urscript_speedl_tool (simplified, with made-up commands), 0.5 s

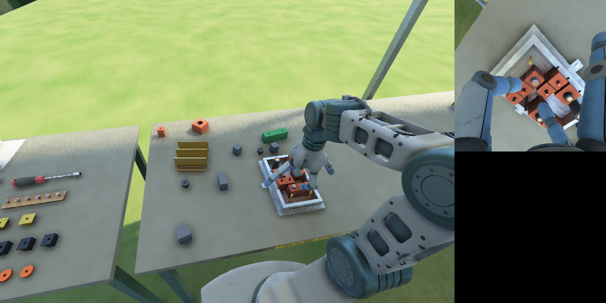R 243 550 413, 4 100 1, -18 -1 98, 41, tips 0 -30 157, 115 0 146, 0 30 157, -111 0 148. Base. Camera 653, 0 71 70, 100 0 0

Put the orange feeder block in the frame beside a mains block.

speedl(in_tool([0.000, 0.000, 0.000, 0.00, 0.00, 0.00]), a=5)
rq_move(151)
set_thumb([0.000, -0.031, 0.002])
set_index([0.012, 0.000, -0.012])
set_middle([0.000, 0.018, 0.002])
set_ring([0.014, 0.000, 0.010])
set_base([0.000, 0.000, 0.000])
